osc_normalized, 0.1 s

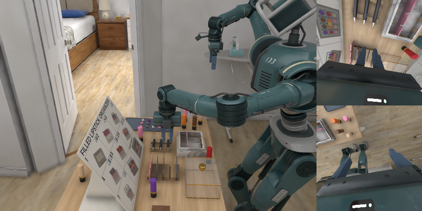R 307 -281 304, 0 0 -100, 0 -100 0, 110. L 519 173 116, -1 0 -100, -100 -4 1, 19. Base. Camera 462 1108 736, 9 -89 -44, -100 -9 -1

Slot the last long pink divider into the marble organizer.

[0.000, 0.000, 0.000, 0.000, 0.000, 0.000, -1.00, 0.096, 0.128, -0.022, 0.000, 0.000, 0.000, 0.65, 0.000, 0.000, 0.000]
